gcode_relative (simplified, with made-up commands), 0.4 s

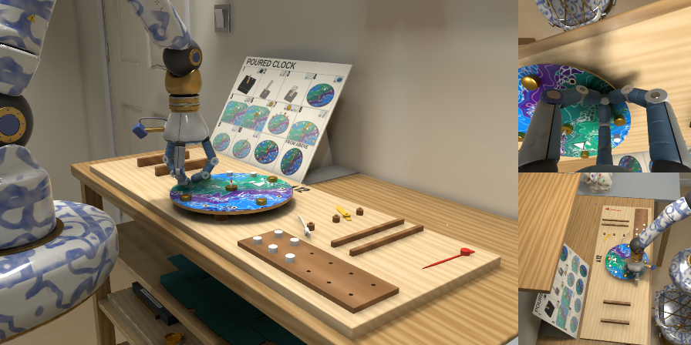R 420 109 45, 0 0 -100, 70 71 0, 12, tips 0 -14 132, 12 7 133, -12 7 133. Base. Camera -52 -783 355, 57 78 -28, 81 -59 -1

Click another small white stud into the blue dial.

G91 G1 X-3.3 Y-41.1 Z29.7 A0.3 B0.3 C1.7 S20.7
M100 (thumb) 0.0 -2.8 -0.1
M100 (index) 3.6 1.7 0.4
M100 (middle) -3.6 1.6 0.4
